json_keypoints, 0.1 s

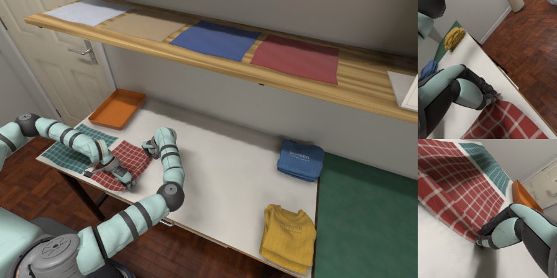R 619 -110 814, 0 3 -100, 8 100 3, 0, tips 13 28 106, 18 40 105, 3 41 106. L 425 -131 835, 0 0 -100, 1 100 0, 0, tips 12 -35 104, 18 -42 105, 3 -40 105. Base. Camera 119 -574 1641, 64 22 -74, 37 -93 5
{"right": {"points": [618.6, -113.0, 934.0, 618.0, -119.9, 813.8, 619.7, -100.0, 814.3], "thumb": [12.5, 28.2, 105.7], "index": [18.3, 40.4, 105.0], "middle": [3.2, 41.2, 105.9]}, "left": {"points": [425.6, -131.0, 955.2, 425.2, -121.2, 835.2, 425.0, -141.2, 835.2], "thumb": [11.9, -34.6, 103.7], "index": [18.3, -41.9, 105.4], "middle": [2.6, -40.4, 105.1]}, "base": [0.0, 0.0, 0.000]}

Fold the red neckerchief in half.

{"right": {"points": [618.3, -111.6, 932.9, 617.8, -118.3, 812.7, 619.4, -98.4, 813.2], "thumb": [13.5, 41.2, 101.8], "index": [17.3, 33.4, 102.0], "middle": [4.2, 37.2, 103.9]}, "left": {"points": [426.0, -131.1, 955.0, 425.5, -121.2, 835.0, 425.4, -141.2, 835.0], "thumb": [18.8, -70.7, 79.9], "index": [14.0, -14.8, 88.0], "middle": [5.1, -27.3, 96.8]}, "base": [0.0, 0.2, 0.000]}
